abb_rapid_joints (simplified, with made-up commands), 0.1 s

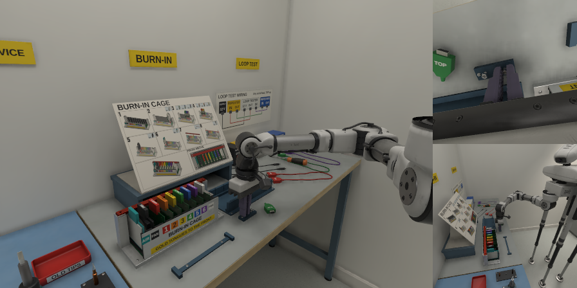R joints 66 87 -93 119 -94 89 -126, 663 -50 887, 0 0 -100, 2 100 0, 8. Torso joints 658. Base. Camera 272 482 1311, 67 -68 -29, -71 -70 1
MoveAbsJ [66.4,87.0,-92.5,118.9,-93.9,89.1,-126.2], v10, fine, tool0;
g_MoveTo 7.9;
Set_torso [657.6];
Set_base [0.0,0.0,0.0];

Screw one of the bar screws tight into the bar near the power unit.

MoveAbsJ [66.4,88.8,-89.9,119.1,-91.1,90.5,-126.1], v150, fine, tool0;
g_MoveTo 0.1;
